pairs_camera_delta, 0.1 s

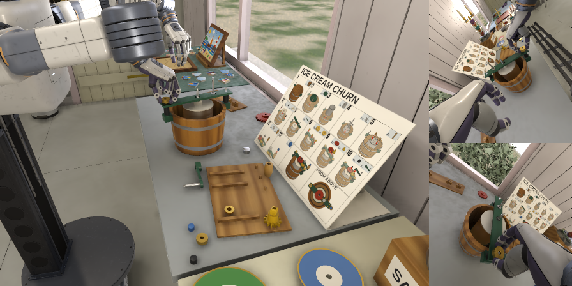R -158 -143 929, 1 85 53, 99 -7 11, 18, tips 14 30 124, 23 63 125, 5 62 125, -10 43 56, -22 42 51. L -147 -321 1128, 0 85 53, -61 -42 67, 35, tips 15 -22 125, 24 -72 126, 6 -71 125, -10 -40 66, -21 -39 60. Base. Camera 1341, 0 -85 -53

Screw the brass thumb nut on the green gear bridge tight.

R: position x=+0 y=-2 z=-1 rotation rx=-0.1 ry=+0.0 rz=+0.0 grip=-15 thumb thumb_x=+4 thumb_y=+19 thumb_z=-7 index index_x=-1 index_y=-10 index_z=-3 middle middle_x=+0 middle_y=-10 middle_z=-4 ring ring_x=+0 ring_y=+0 ring_z=+0 little little_x=+1 little_y=+0 little_z=+0 | L: position x=+0 y=+0 z=+0 grip=-1 thumb thumb_x=+0 thumb_y=+0 thumb_z=+0 index index_x=+0 index_y=+0 index_z=+0 ring ring_x=+0 ring_y=+0 ring_z=+0 little little_x=+0 little_y=+0 little_z=+0 | base forward=+0 left=+0 turn_left=+0.0
